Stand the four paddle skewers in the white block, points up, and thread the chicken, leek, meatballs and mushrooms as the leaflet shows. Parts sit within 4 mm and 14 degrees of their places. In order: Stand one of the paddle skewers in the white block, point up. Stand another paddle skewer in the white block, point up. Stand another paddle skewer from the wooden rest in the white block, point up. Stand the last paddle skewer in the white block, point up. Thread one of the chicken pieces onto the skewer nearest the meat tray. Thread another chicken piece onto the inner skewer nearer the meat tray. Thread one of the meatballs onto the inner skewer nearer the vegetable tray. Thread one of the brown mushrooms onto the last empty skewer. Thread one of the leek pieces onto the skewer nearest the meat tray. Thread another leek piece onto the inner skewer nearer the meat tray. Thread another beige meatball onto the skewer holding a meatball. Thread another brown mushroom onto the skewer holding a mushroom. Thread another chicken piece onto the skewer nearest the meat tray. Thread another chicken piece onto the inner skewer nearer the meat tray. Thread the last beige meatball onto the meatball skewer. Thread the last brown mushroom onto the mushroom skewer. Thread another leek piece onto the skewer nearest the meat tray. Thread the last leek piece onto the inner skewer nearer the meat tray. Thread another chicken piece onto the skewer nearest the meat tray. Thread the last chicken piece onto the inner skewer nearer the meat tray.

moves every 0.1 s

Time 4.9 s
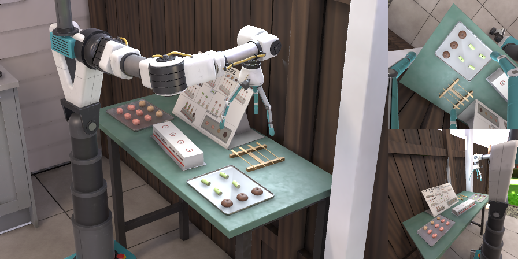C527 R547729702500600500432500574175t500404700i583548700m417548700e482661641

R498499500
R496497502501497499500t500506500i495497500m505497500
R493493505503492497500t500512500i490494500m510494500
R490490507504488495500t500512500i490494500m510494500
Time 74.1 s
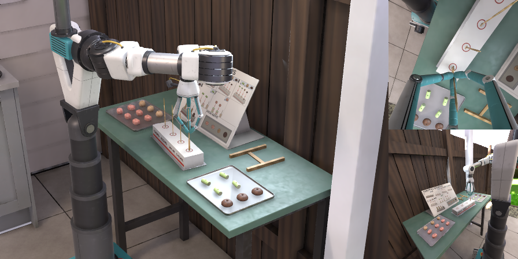C527 R495760753500600500587500549001t500494699i506504700m494503699e516666670

R498502500
R498503500
R498504500
R499505500
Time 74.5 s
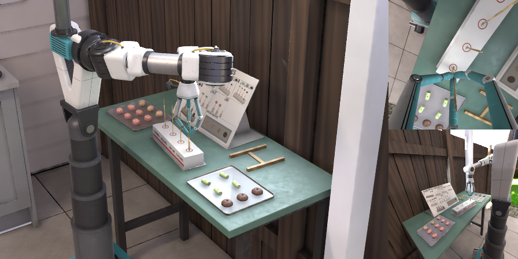C527 R495762752499600500587501548001t500494699i506504700m494503699e516666670

Rm502500499
R499501501
hold
Rm503499499
hold
R498500500i497498498
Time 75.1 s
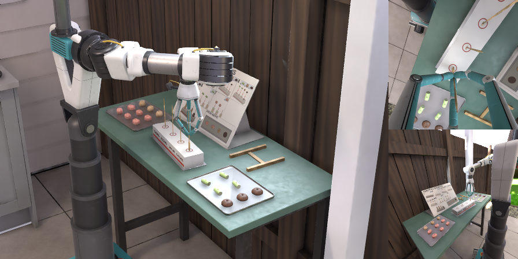C527 R495763753499600500587501548001t500494699i506504700m494504699e516667670

R499503498
R499508497i498499499
R499514497
R499518498e499505499
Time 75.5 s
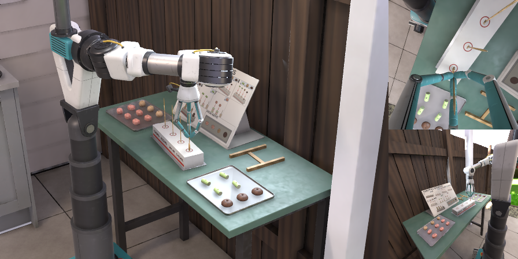C527 R495765752500600500587500549001t500494699i506503699m494504699e516668670

R499520500i497499499e501503503
R499519501e501505501
R498513500m502499500e500504500
Re498505497
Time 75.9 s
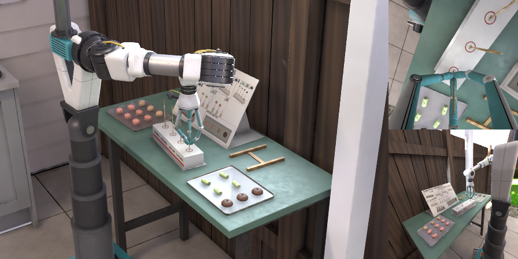C527 R495772752499600500587501548001t500494699i506504699m494504699e517669672

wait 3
Ri498499499m501499499
Rt500501500i499500500
Rt500499500i501500500m499500500
Rt500498500i501501500m499501500
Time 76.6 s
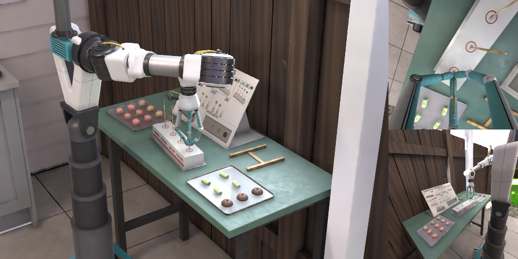C527 R495773751500600500587501548002t500494699i508504700m494504699e517669672

Rt500497500i502501500m498501501
Rt500497500i502501500m497502500
Rt500494500i504502500m495503500
hold
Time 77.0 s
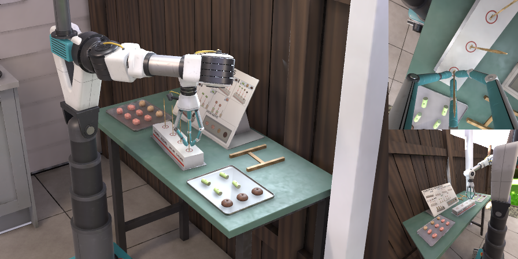C527 R495773751500600500587501548011t500488699i511506699m490506699e517669672

Ri502501500
hold
R498496501
R498482501
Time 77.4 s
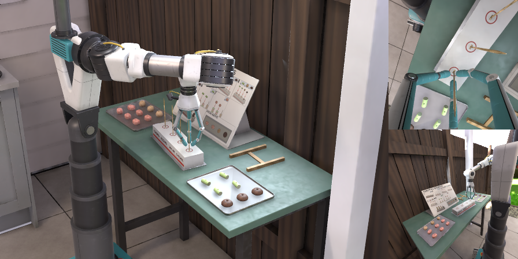C527 R495772752499600500587501548015t500486699i512507700m488507699e517669672

R499464501
R499448500
R498441501e490485484
R496441503499505500500e493482490
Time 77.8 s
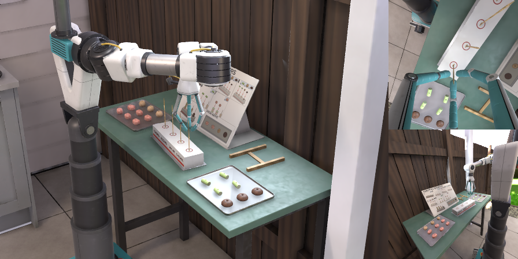C527 R495757752500600500588500548015t500486699i512507700m488507699e514665668

R495447508499512500500t500497500i503502500m497501500
R492464514499524500500t500491500i507504500m492504500
R490479519500533500500t500488500i510506500m490506500
R488490522500539500500
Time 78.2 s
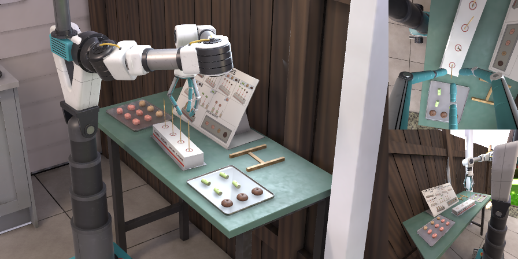C527 R493743757500600500598500519035t500475699i520512700m479512699e515659671

R487494523500541500500e508486525
R487494524500542500500
R487494524500542500500
R487494523500542500500
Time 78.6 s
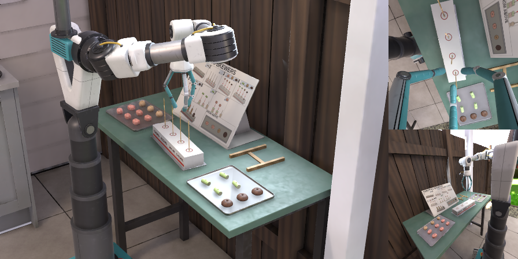C527 R489741765500600499595500468039t500473699i523513700m478513699e519653683

R487494523500541500500
R487494523500541499500e504487525
R487494523500541500500e502486524
R487494522500542500500e501486524
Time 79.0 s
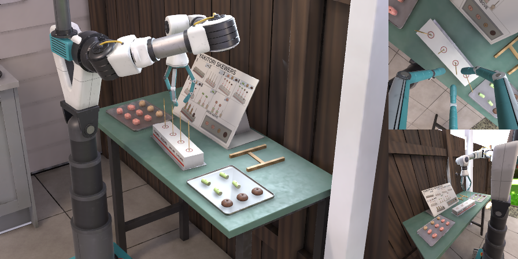C527 R485739773500600499567500426039t500473699i523513700m478513699e520648694

R488494523501542500500e500488523
R488494522501542499500e499488524
R487495523501541499500e498488524
R487495522500539500500e498488523
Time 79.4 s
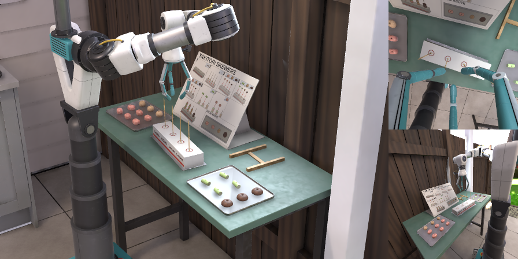C527 R481737780500600500527500404039t500473699i523513700m478513699e520642705

R488495520500536500500
R492496513500524500500
R496498506500512500500
R498498501
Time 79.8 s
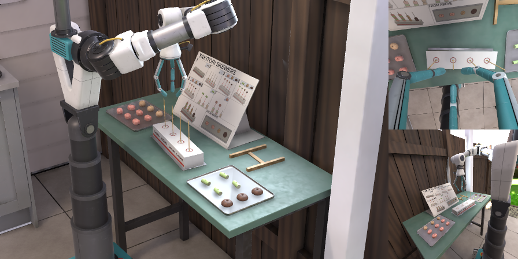C527 R479736786500600500494500400039t500473699i523513700m478513699e519639712

hold
hold
B500501499
B498508490
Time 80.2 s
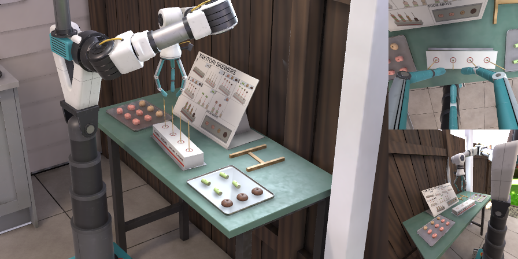C527 R479736786500600500493500400039t500473699i523513700m478513699e519639711

B495522473
B493538455
R492498505 B492549444
B492552440
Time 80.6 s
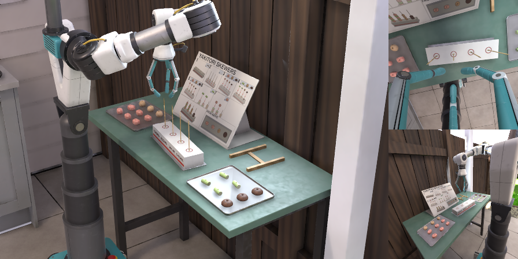C527 R470736785500600500480500402039t500473699i523513700m478513699e503638709

B492548443
B493538453
B495523470
hold
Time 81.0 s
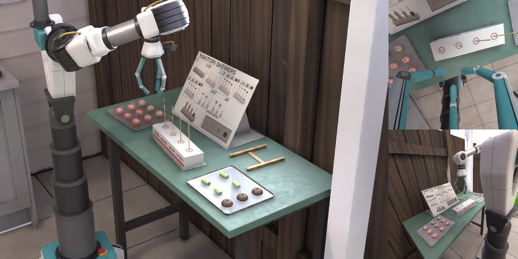C527 R462736789500600499469499405039t500473699i523513700m477513699e484639704

hold
hold
hold
hold
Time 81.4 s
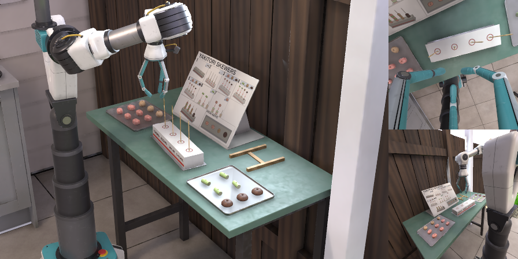C527 R464736784499600500468500405039t500473699i523513700m477513699e484640701

hold
hold
hold
hold
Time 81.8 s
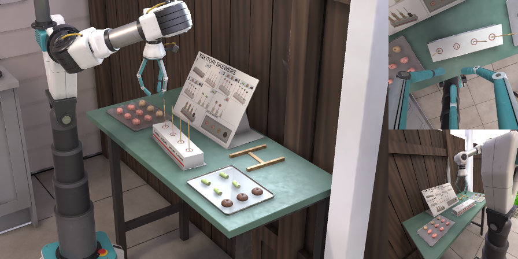C527 R463736786500600500468500405039t500473699i523513700m477513699e484639704

hold
R495501514500495500500 B500500500
R491503530500490500500
R487506550500485500500
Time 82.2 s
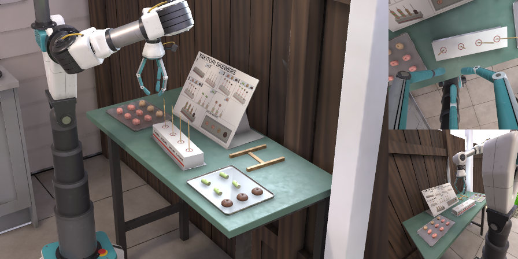C527 R462737790500600500473500404039t500473699i523513700m478513699e485639709

R484509561500482500500e509502563
R483517564501481500500e507507567
R483526561501481499500
R485537555501484499500
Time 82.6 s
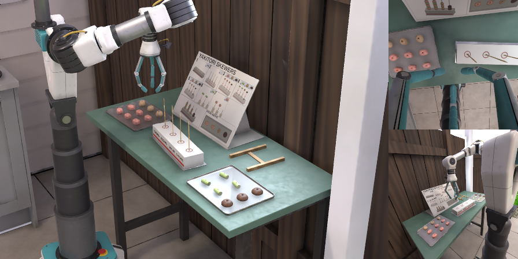C527 R457743812500600499496499400039t500473699i523513700m477513699e488641735

R487545549501486500500
R489550545501488500500
R489552543501489500500
R488552543501489499500
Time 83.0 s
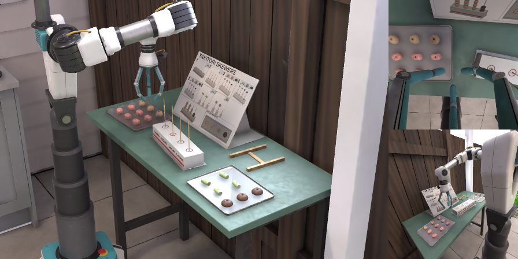C527 R453760829499600499512499401039t500473699i523513700m477513699e488653756

R488551543502489499500e490535546
R489546538501490499500
R491538531501492500500
R493523520501495500500
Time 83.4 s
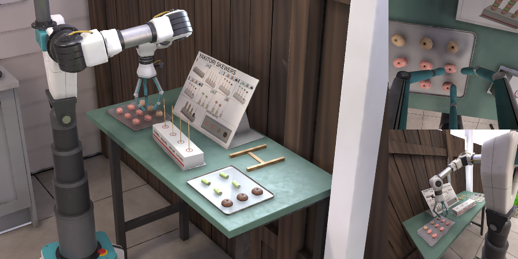C527 R450777843500600499525499403039t500473699i523513700m477513699e484665771

hold
hold
hold
hold
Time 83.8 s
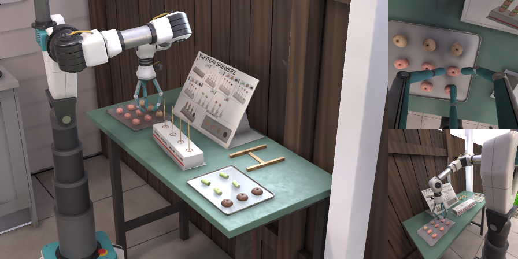C527 R449780845500600500527500404039t500473699i523513700m477513699e483667773

R500513500500504499500
R500526501500508499500
R499531501500508500500
R499526502
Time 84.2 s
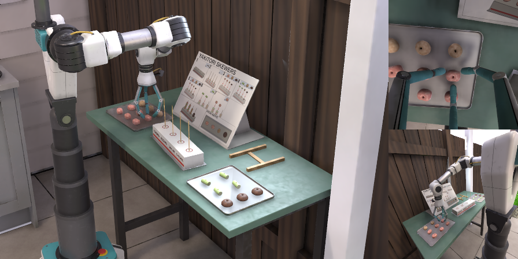C527 R449788845500600500519500402039t500473699i523513700m477513699e483672775

R499516500
hold
hold
Rt500503500i497498500m502499500
Rt500505500i496497500m504497500
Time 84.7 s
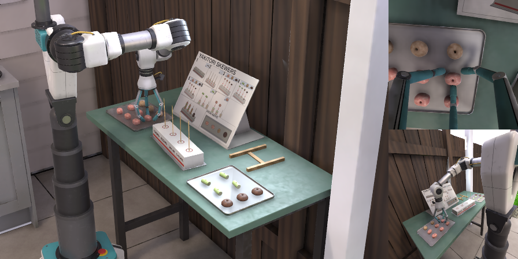C527 R450791845500600500519500402039t500474699i522513700m478513699e483675775

Ri496497500
Rt500505500i495498500m504498500
Rt500505500i495498500m504498500
Rt500501500i495498500m501500500
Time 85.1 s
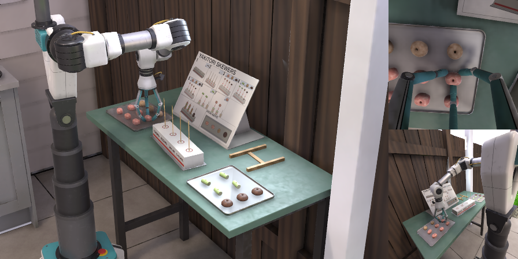C527 R450791845500600500519500402028t500480700i517510700m482511700e483675775

Rt500503499i496497498m505497498
Rt500506498i492495497m509494497
Rm509495497
hold
hold
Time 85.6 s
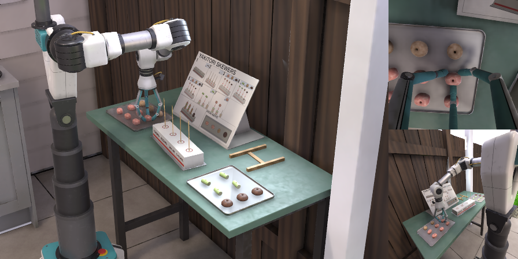C527 R450791845500600500519500402026t500481699i516509699m482510699e483675775

R499485498
R500470495
R504454487500502499500
R508448477500504500500
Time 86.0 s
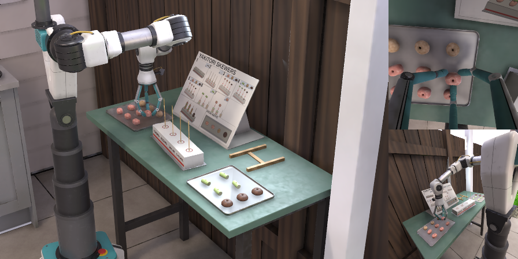C527 R450783843500600500518500402026t500481699i516509699m483510699e484669772

R513444470500506500500
R515442466499507500500e511460455
R516442465499507500500e507460455
R516442465499507500500
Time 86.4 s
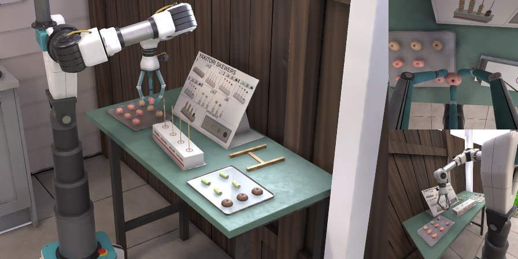C527 R455765833501600501511501401026t500481699i516509699m483510699e488654757

R516444463499506500500
R518447460499507500500
R520457454499507501500
R523469450499508501500
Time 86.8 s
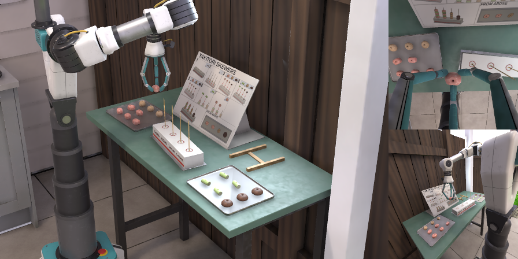C527 R462745819501600501503501400026t500481699i516509699m483510699e489643736

R521482453499507500500i492497498m507495498e498494444
R517492462499506500500e497497456
R509497478
hold
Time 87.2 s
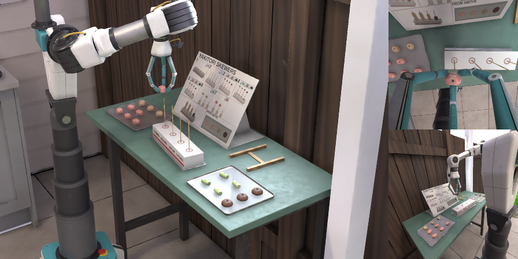C527 R470739802500600501494501400026t500481699i515509699m482510699e488642719

hold
hold
R498499501
R499501500
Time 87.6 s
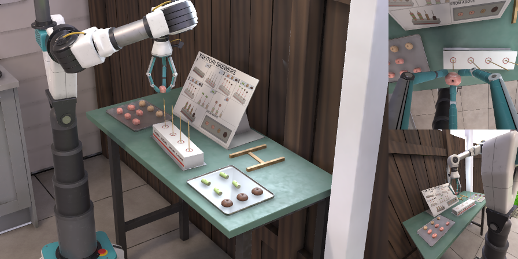C527 R470739802500600500494500400026t500481699i515509699m482510699e488642719

R501508501
R502515503499500500500
R502518503
R501519502
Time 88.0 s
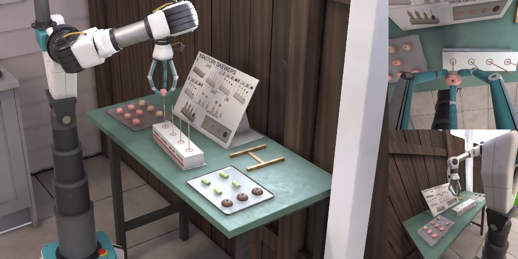C527 R470743802500600500494500400026t500481699i515509699m482510699e489644721

R499525500
R498533500
R499544501
R500552501e507525511
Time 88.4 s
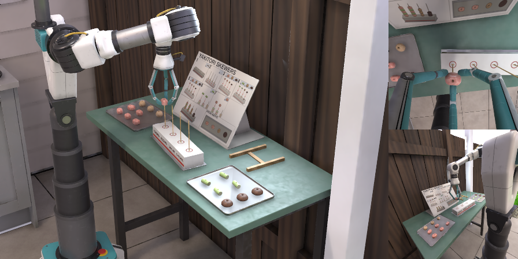C527 R471755803500600499494499400026t500481699i515509699m482510699e491650723

R500556501i494496497m508496497
R499553501501500499500
R498541501
R499528500
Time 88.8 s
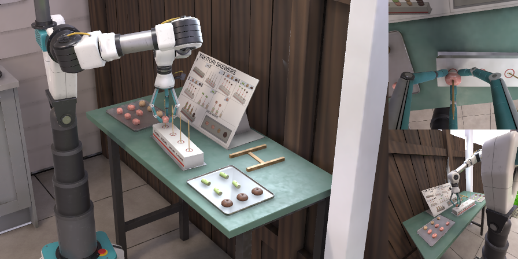C527 R471774803500600499494499400026t500481699i516509699m483510699e493660728

R499514500
hold
hold
hold
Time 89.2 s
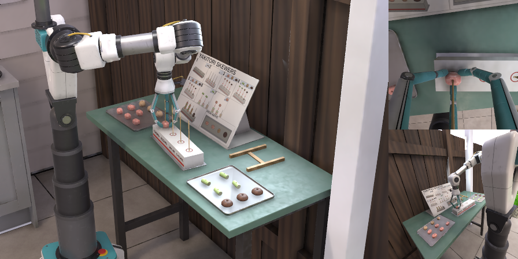C527 R471778803500600500494500400026t500481699i516509699m483510699e494662729

Rt500504499i495498499m506496499
Rt500501500i498499500m502499500
Rt500499500i501500500m499500500
R499499501t500499500i501500500m499501500
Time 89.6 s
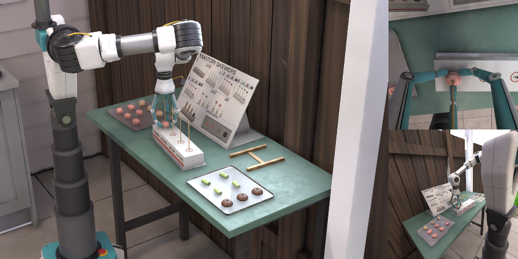C527 R471778803501600500494500400028t500479699i517509699m481511700e494662729

Rt500498500i502501500m499501500
Rt500498500m498501500
Rt500496500i503502500m497502500
Rt500496500i503502500
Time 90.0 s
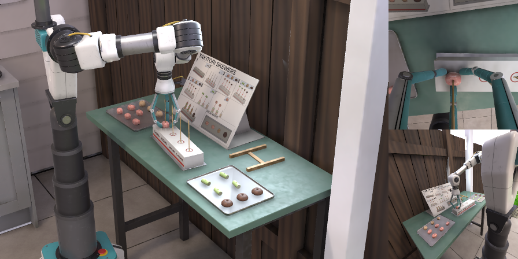C527 R471778803501600500494500400035t500476699i520511699m479513700e494662729

Ri503502500
hold
R498496500i501501500
R499479500i501501500m499500500
R499460501
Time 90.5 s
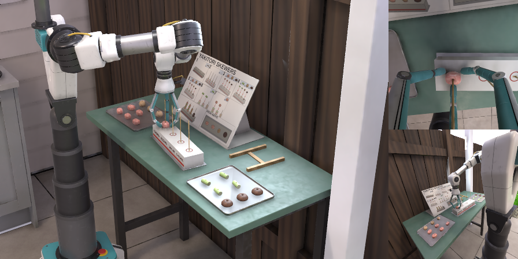C527 R471776803500600500494500400039t500474700i522513699m478513700e493661729

R499441501e493467484
R498431501
R497426503
R492429507499499501500
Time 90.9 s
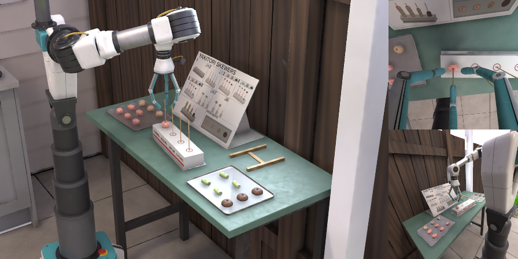C527 R471754803501600500494500400040t500474700i523513699m477513700e490649723

R478450522499497501500e493476515
R463476539499495501500e496486542
R453504550499494500500e497497563
R452523552500495500500e496507567
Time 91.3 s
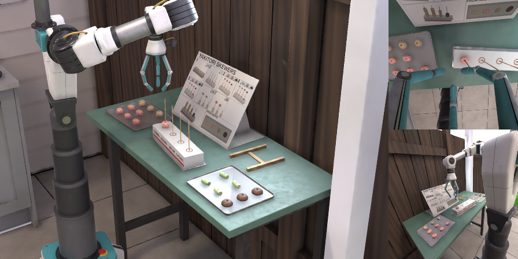C527 R461742814500600499499499400040t500474700i523513699m477513700e488642735

R454536548
R458543544501498500500
R459547541501498500500
R460548540501498500500
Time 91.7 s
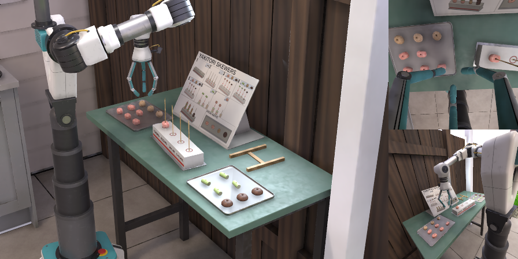C527 R446757831500600499502499400040t500474700i523513699m477513700e485649760

R460549541501498500500
R460548541501498500500
R463543537501498500500
R468536532501498500500e478527540
